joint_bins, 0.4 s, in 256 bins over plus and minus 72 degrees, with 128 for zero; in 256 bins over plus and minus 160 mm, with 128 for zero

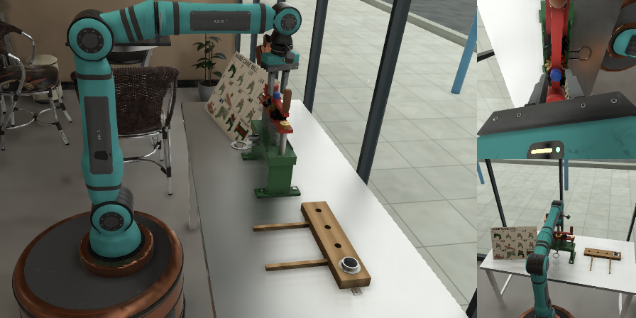R joints -2 -4 94 0 91 -104, 609 18 318, -1 0 -100, -96 -27 1, 34. Base. Camera 255 -1240 810, 16 85 -50, 99 -16 5

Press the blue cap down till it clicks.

128 128 129 128 127 128 79 128 128 128
